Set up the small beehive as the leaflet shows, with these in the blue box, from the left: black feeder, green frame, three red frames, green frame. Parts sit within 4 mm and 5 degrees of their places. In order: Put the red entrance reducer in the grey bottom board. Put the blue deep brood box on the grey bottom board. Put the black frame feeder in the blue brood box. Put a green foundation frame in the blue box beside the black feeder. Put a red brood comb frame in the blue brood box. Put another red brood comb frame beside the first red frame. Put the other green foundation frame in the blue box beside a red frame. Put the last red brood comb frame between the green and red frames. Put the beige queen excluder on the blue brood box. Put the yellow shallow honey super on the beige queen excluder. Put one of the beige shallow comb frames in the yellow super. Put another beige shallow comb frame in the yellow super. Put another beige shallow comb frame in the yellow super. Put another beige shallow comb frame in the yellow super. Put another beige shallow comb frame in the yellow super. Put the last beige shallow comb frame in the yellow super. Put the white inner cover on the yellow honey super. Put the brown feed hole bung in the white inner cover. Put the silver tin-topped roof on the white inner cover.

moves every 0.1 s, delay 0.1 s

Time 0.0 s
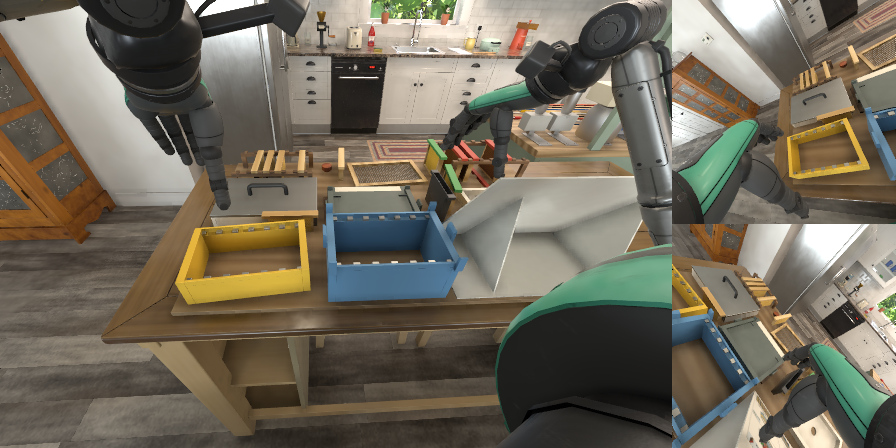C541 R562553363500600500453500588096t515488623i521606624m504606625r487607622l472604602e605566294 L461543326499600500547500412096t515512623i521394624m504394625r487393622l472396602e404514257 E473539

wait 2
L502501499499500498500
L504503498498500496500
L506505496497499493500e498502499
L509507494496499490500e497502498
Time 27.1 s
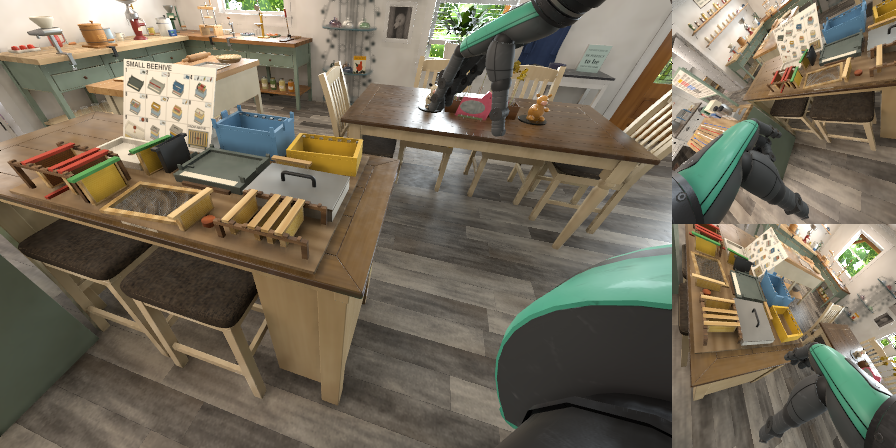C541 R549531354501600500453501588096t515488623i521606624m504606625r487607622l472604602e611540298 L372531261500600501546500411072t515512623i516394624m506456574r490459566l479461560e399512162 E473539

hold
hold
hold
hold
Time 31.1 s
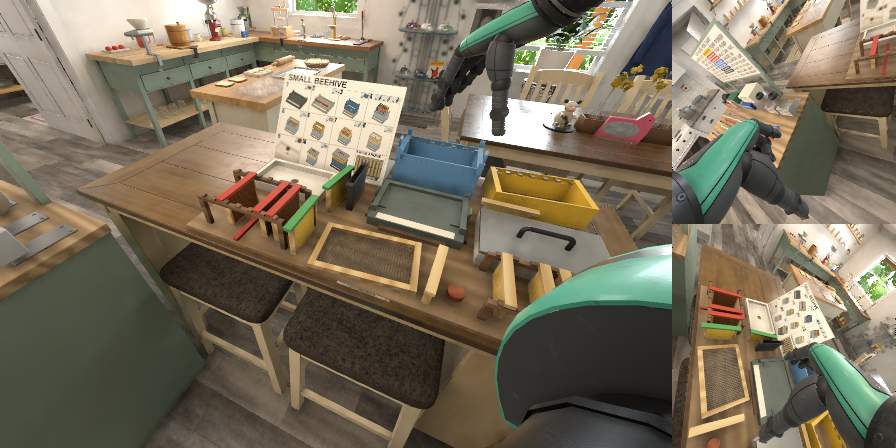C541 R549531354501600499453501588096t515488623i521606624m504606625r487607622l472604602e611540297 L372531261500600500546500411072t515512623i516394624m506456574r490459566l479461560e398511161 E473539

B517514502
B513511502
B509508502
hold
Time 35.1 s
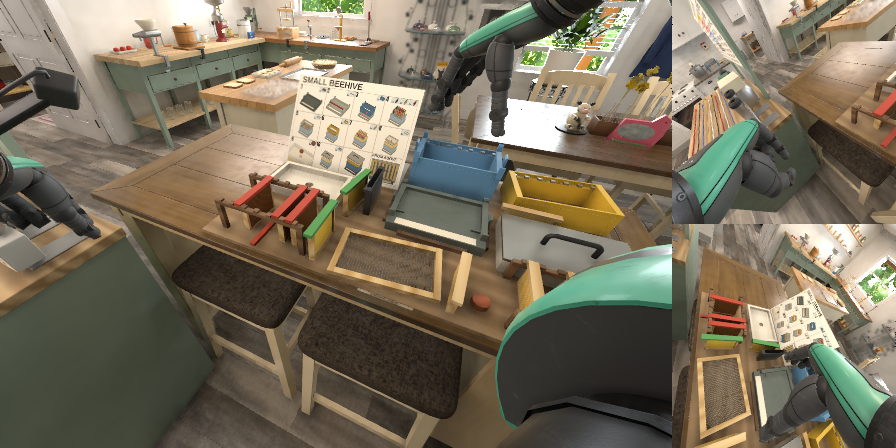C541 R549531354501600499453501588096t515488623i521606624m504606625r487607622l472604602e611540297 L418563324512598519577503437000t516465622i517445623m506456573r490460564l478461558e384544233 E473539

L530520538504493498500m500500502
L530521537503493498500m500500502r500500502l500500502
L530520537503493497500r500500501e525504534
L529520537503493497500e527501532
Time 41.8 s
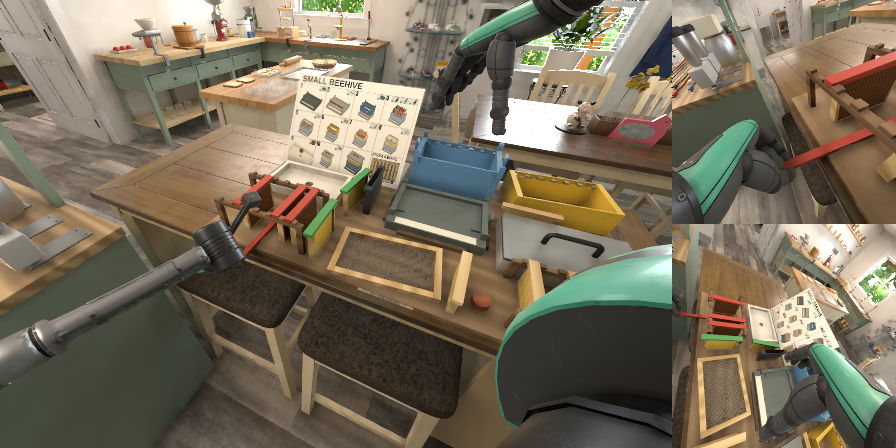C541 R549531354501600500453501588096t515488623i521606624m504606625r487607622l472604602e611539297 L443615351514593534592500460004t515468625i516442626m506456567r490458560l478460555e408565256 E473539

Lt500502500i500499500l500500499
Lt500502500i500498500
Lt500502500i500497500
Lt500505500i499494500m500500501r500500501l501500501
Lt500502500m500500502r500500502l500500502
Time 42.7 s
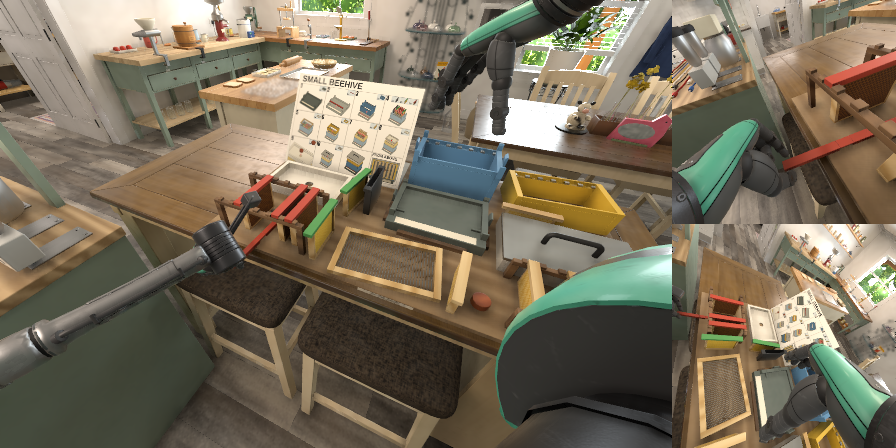C541 R549531354501600500453501588096t515488623i521606624m504606625r487607622l472604602e611539297 L443615351514593534592500460012t514472625i515435626m507455571r490458563l478460557e408565256 E473539

Lr500500502
Lm500500502
Lr500501501l501501501
Lr500501501
Lm500501501
Lr500501501
hold
L500499500
L500497500
L500488500
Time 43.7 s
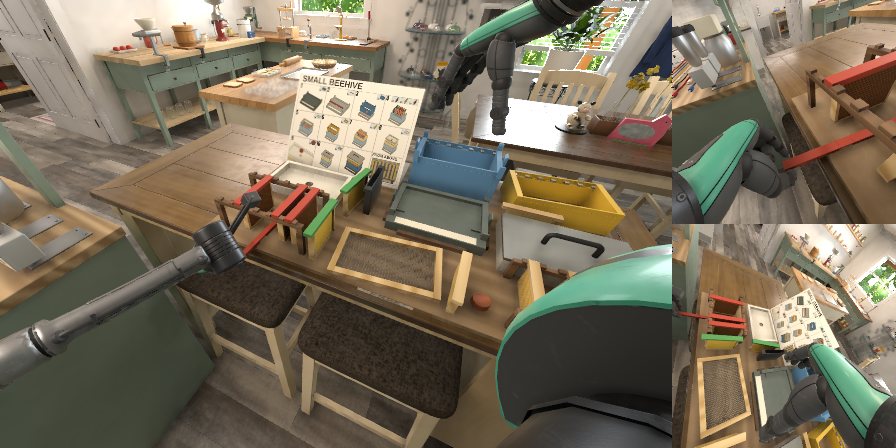C541 R549531354501600500453501588096t515488623i521606624m504606625r487607622l472604602e611539297 L443615351514593534592500460010t515471624i515435626m507456574r490460566l479461559e408565256 E473539

L499480499e496490502
L500480500
L500484500
L500491500
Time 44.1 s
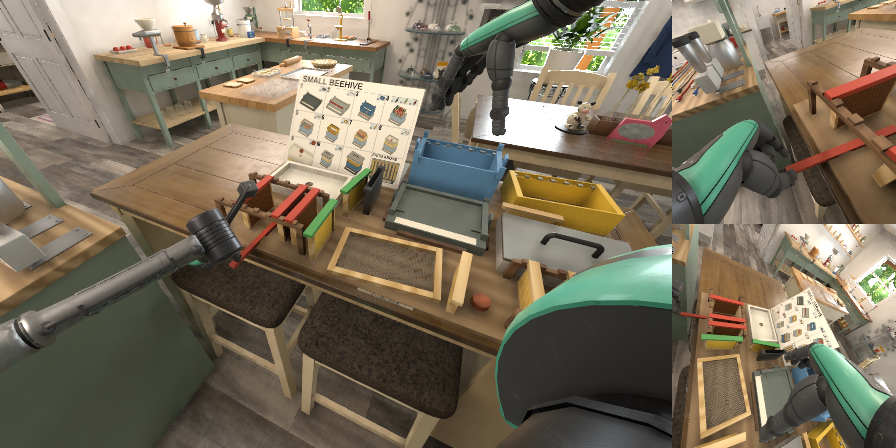C541 R549531354501600500453501588096t515488623i521606624m504606625r487607622l472604602e611540297 L442608351514593534592501460010t515471624i515435626m507456574r490460566l479461559e407562256 E473539

hold
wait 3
Lt500502501i500498500m499500501
Lt499510502i500488501m499499510
Lt499524503i502475502m498487534
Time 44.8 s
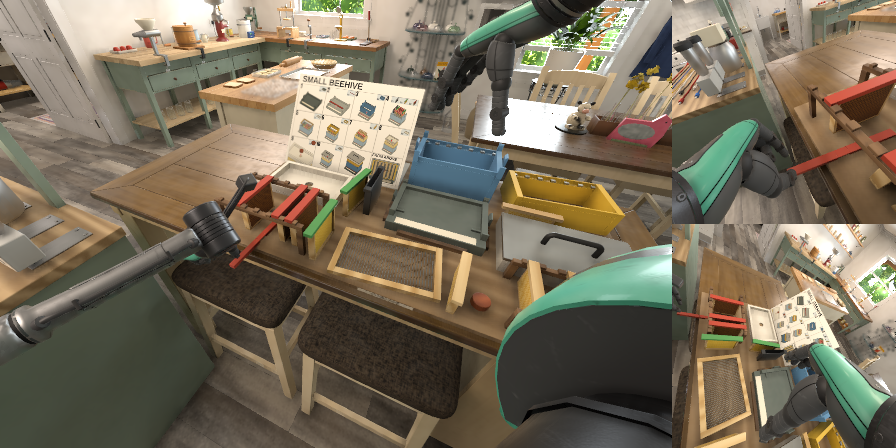C541 R549531354501600499453501588096t515488623i521606624m504606625r487607622l472604602e611540297 L442606351514593534592500460012t515472624i515434626m506457574r490460566l479461559e406562256 E473539

Lt500534499i506466499m499459547
Lt501531497i505473498m500446540
Li507483497m502450519
Lm502472503
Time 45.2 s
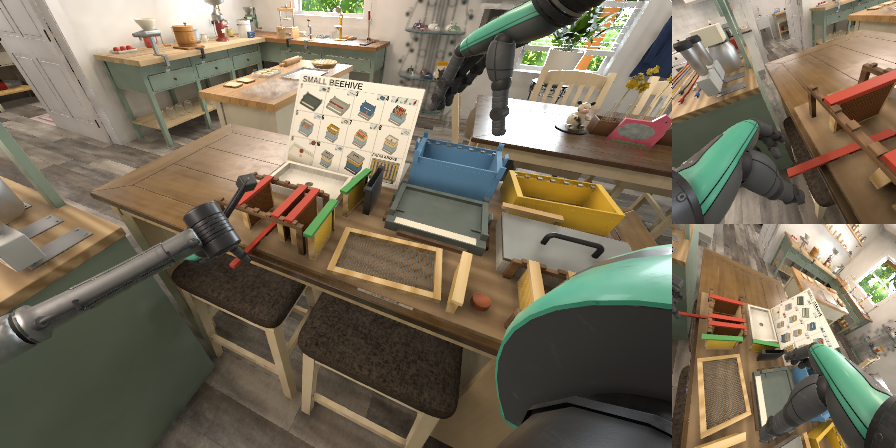C541 R549531354501600500453501588096t515488623i521606624m504606625r487607622l472604602e611540297 L442606351514593534592500460085t515507624i520399626m505413625r490460566l479461559e406562256 E473539

Lm501487499
hold
Lm500498500
hold
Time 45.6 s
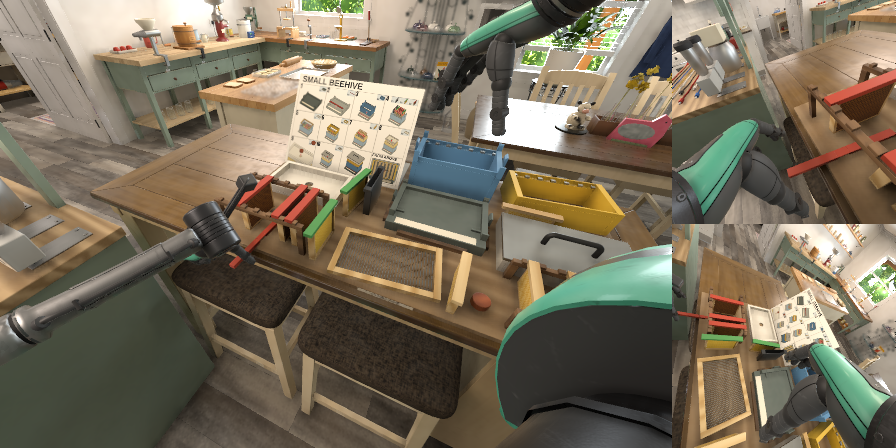C541 R549531354501600500453501588096t515488623i521606624m504606625r487607622l472604602e611540297 L442606351514593534592500460096t515512623i524396625m506393625r490460566l479461559e406562256 E473539

hold
L500489500t500495501i500501500m500501500
L500478500t500489501i500506500m500507500
L500465500t500484501i500511500m500512500
L500457500t499487500m500512500e496482505
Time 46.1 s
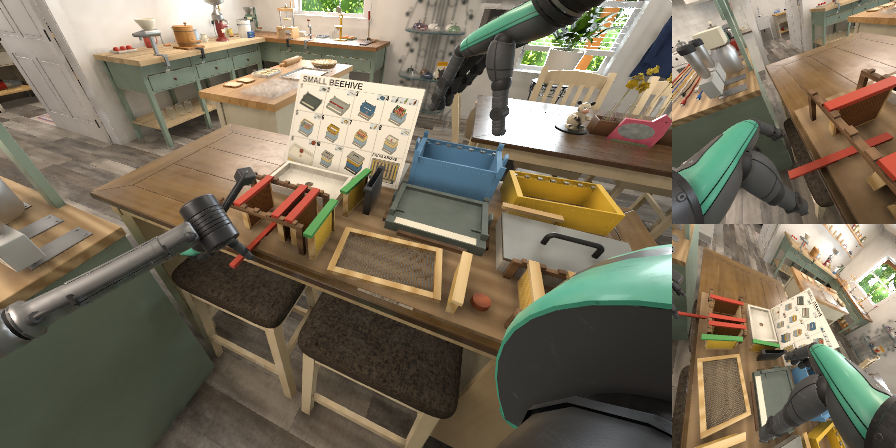C541 R549531354501600499453501588096t515488623i521606624m504606625r487607622l472604602e611540297 L442600351514593534592500460090t516504624i524401626m506397625r490460566l479461559e406559257 E473539

L500457500t499488500i500509499m500512500e497480505
L500463500t500487500i500511500m500512500e498484504
L500473500t500485500i500513500m500512500e499489503
L500484500t500487500i500513500m500512500e500492503
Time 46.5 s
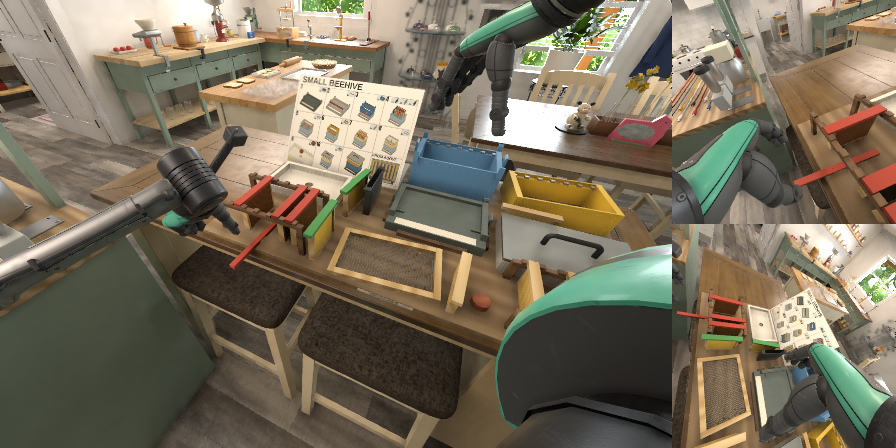C541 R549531354501600500453501588096t515488623i521606624m504606625r487607622l472604602e611540297 L442583351514593535592500460059t515488624i524415625m506413625r490460566l479461559e405552259 E473539

L500492500t500490500i500512500m500512500
L500497500t500493500i500511500m500512500
Lt500498500i500505500m500505500
Lt500498500i500504500m500505500
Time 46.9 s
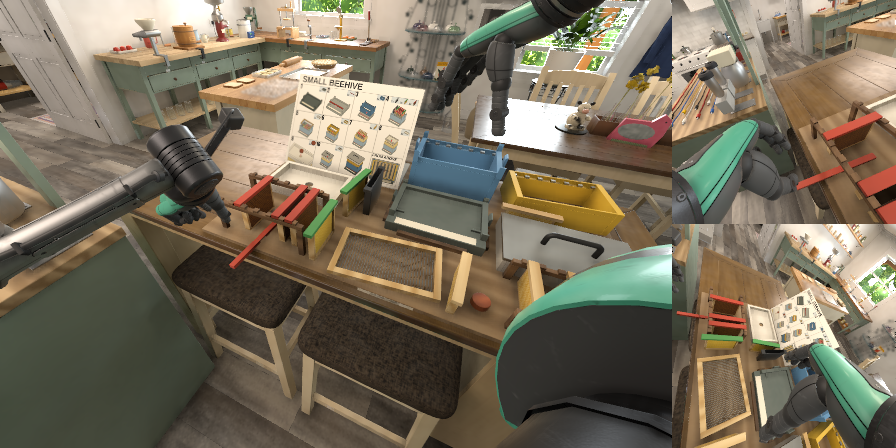C541 R549531354501600500453501588096t515488623i521606624m504606625r487607622l472604602e611540297 L442580351514593534592500460032t515476624i524429625m506428625r490460566l479461559e405551260 E473539

Lt500496499i500502499m500503499
Lt500499500i500501500m500502500 B500500495
Lt501495499i500503500m500503499 B499498485
Lt501489497i499506499m500506498r500500497l500500498 B498497475
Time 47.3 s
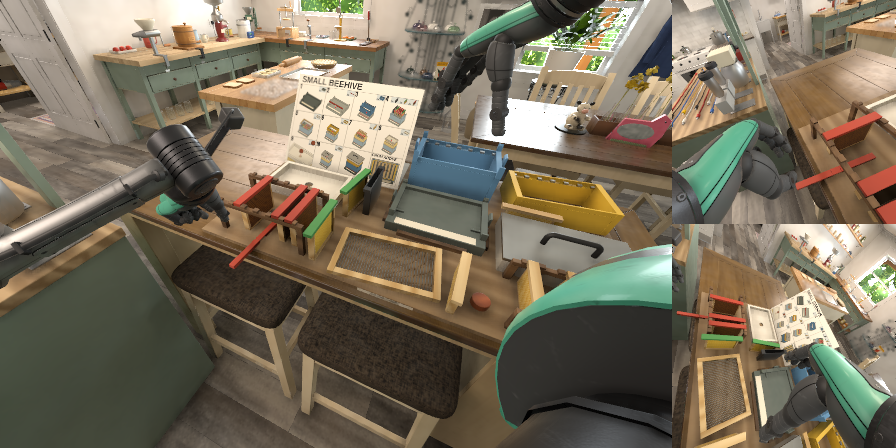C541 R549531354501600499453501588096t515488623i521606624m504606625r487607622l472604602e612540296 L442580351514593534592500460027t515474624i524432625m506431625r490460566l479461559e406551260 E473539

Lt500501500i500500501m500501500r499500500l500500501 B497496465
Li500498500r500500501l500500501 B496495456
B496494447
B495494439
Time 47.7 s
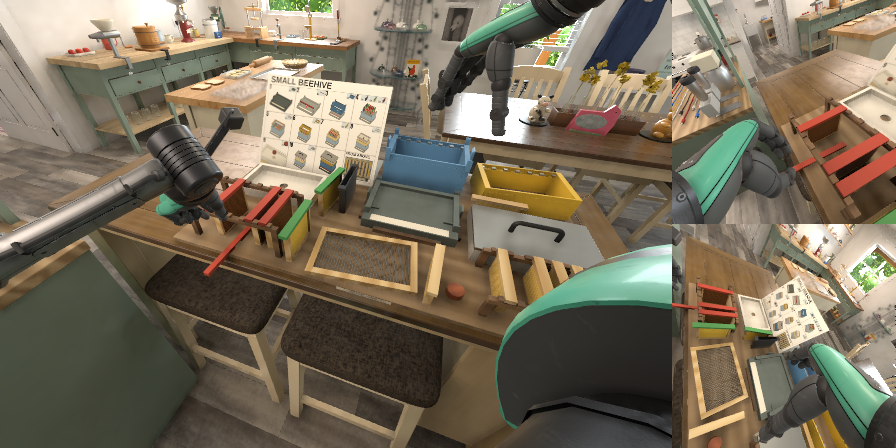C541 R549531354501600499453501588096t515488623i521606624m504606625r487607622l472604602e613540294 L442580351514593534592500460025t515473624i524433625m506433625r490460566l479461560e406551262 E473539

B494493433
B494492428
B494491424
B493491421
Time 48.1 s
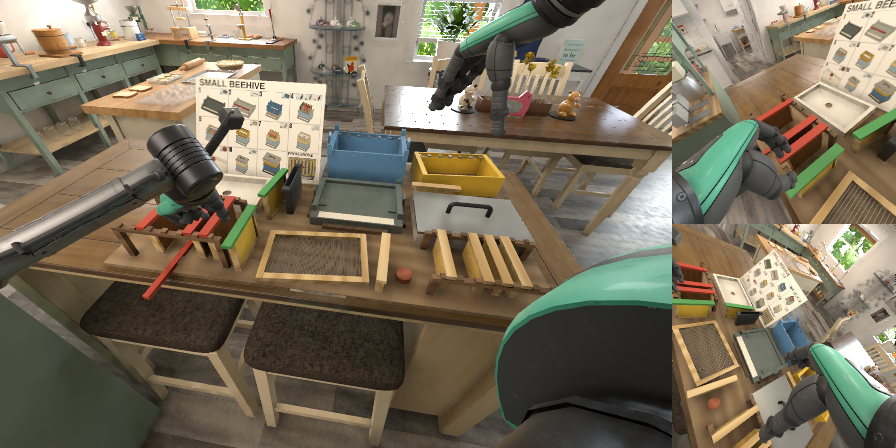C541 R549531354501600499453501588096t515488623i521606624m504606625r487607622l472604602e613540294 L442580351514593534592500460027t515474624i524432625m506432625r490460567l479461560e407551262 E473539

B493491420
B493492421
B493492423
B494492426
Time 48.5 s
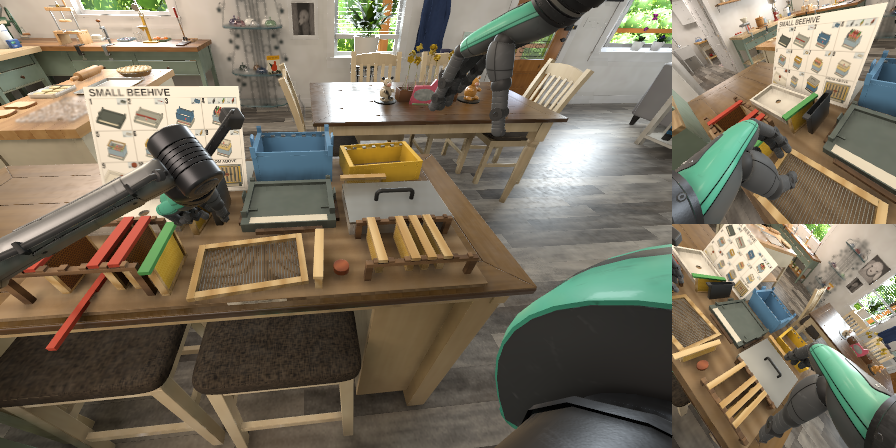C541 R549531354501600499453501588096t515488623i521606624m504606625r487607622l472604602e613540293 L442580351514593534592500460027t515474624i524432625m506432625r490460567l479461560e406551262 E473539

B495492431
B495493437
B495494444
B496495452
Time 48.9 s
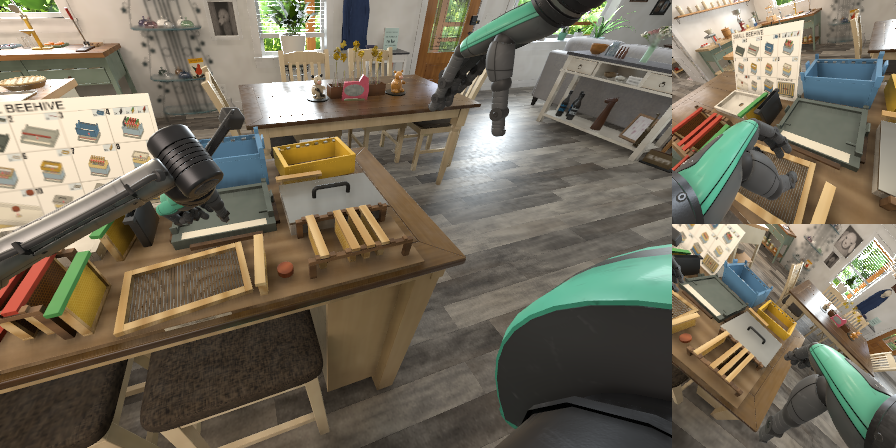C541 R549531354501600499453501588096t515488623i521606624m504606625r487607622l472604602e612540294 L442580351514593534592500460027t515474624i524432625m506432625r490460567l479461560e406551261 E473539

B497495461
B497496471
B498498481
hold
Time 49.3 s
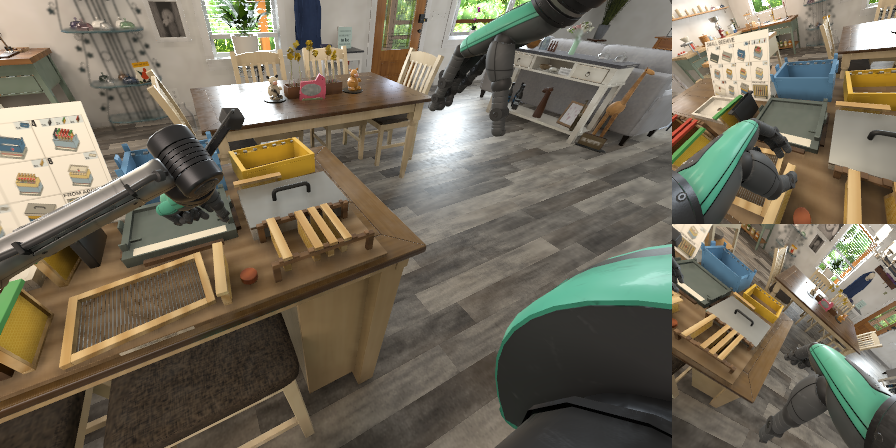C541 R549531354501600500453501588096t515488623i521606624m504606625r487607622l472604602e611540296 L442580351514593534592501460027t515474624i524432625m506432625r490460567l479461560e405551260 E473539

hold
hold
hold
hold
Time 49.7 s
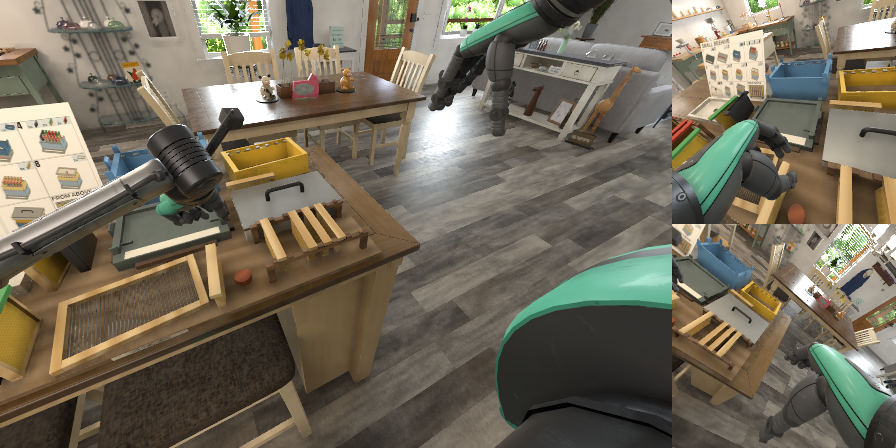C541 R549531354501600500453501588096t515488623i521606624m504606625r487607622l472604602e611540297 L442580351514593534592500460027t515474624i524432625m506432625r490460567l479461560e405551260 E473539

hold
E506499
E527497
E559493
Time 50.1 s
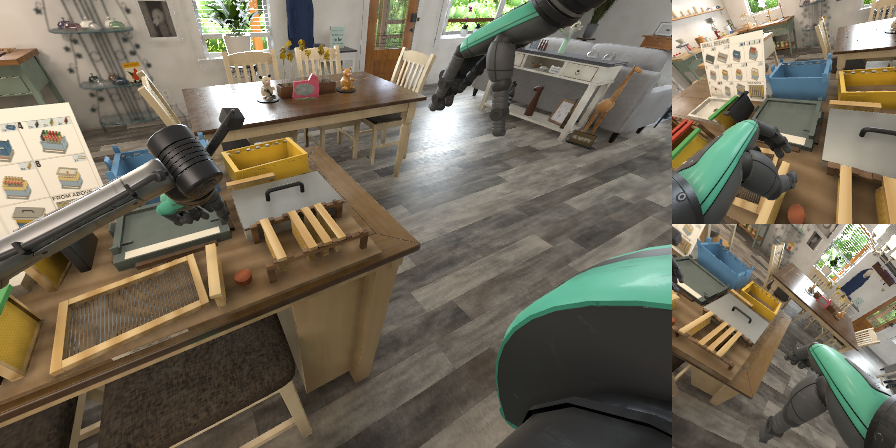C541 R551531353501600499454501589096t515488623i521606624m504606625r487607622l472604602e611540295 L444580352515593534591500459027t515474624i524432625m506432625r490460567l479461560e405551261 E474539

E593488
E619484
E632483
E631483
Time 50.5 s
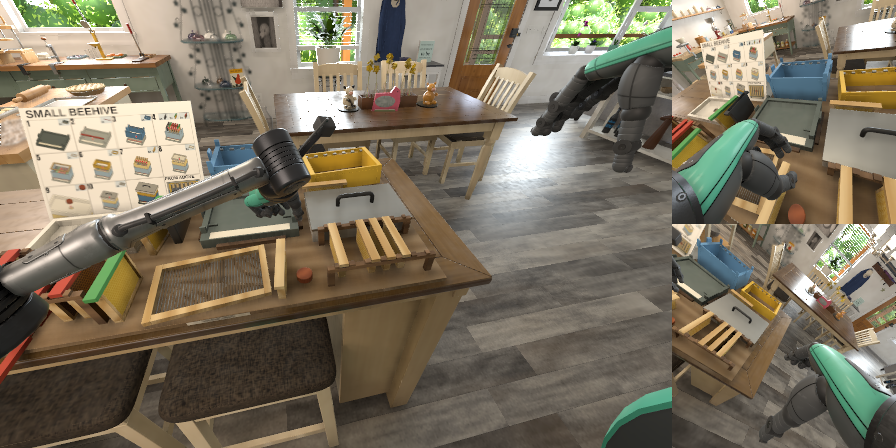C538 R594532324501600499492501600096t515488623i521606624m504606625r487607622l472604602e628541247 L495581364527593526568500427027t515474624i524432625m506432625r490460567l479461560e424552295 E496536

E614485
E585489
hold
hold
